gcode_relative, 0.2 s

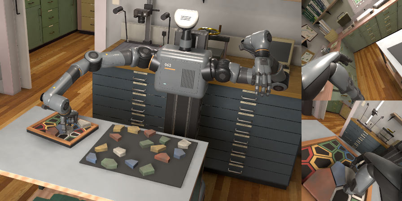R 486 -481 39, -3 -4 -100, -100 -1 3, 33, tips 17 12 124, 26 77 125, 6 45 64, -14 42 57. L 371 401 384, 0 0 -100, -96 -29 0, 96, tips 17 13 122, 29 -106 123, 6 -107 125, -18 -107 121. Base. Camera 1947 373 990, -87 -25 -42, -30 95 6

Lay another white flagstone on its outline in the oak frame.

T1 G91 G1 X0.1 Y0.0 Z5.0 A0.0 B0.0 C0.0 S35.9
T1 M100 (thumb) 0.1 -2.2 0.0
T1 M100 (index) 0.1 2.4 0.1
